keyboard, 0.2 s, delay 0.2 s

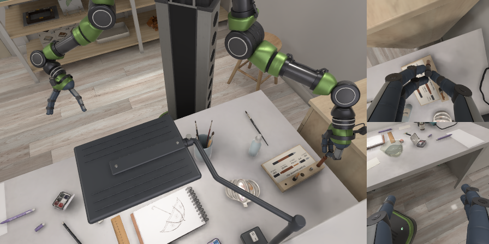R -527 828 702, 7 67 -74, -100 3 -7, 126, tips 0 -75 146, 12 74 147, -12 74 147. L 490 784 453, 13 99 3, -2 3 -100, 2, tips 0 11 145, 12 -12 147, -12 -5 145. Base. Camera 922, -2 80 60, 100 3 0

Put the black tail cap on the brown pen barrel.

L> d1 f4 x2
